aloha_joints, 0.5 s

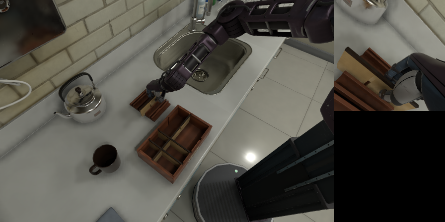R joints 45 57 -85 82 22 -55 104, 476 -382 53, 0 0 -100, 70 -71 0, 8, tips 13 29 105, 20 49 106, 6 49 106, -8 34 55, -18 32 50. Torso joints 915. Base. Camera 501 129 727, -9 -54 -84, -99 13 2
[0.780, 0.994, -1.475, 1.435, 0.383, -0.961, 1.813, 0.10, 0.013, 0.029, 0.105, 0.020, 0.049, 0.106, 0.006, 0.049, 0.106, -0.008, 0.034, 0.055, -0.018, 0.032, 0.050, 0.915, 0.000, 0.000, 0.000]

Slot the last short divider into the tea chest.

[0.789, 1.007, -1.471, 1.459, 0.392, -0.976, 1.805, 0.01, 0.014, 0.038, 0.102, 0.019, 0.041, 0.104, 0.005, 0.042, 0.104, -0.008, 0.034, 0.053, -0.018, 0.032, 0.049, 0.915, 0.000, 0.000, 0.000]
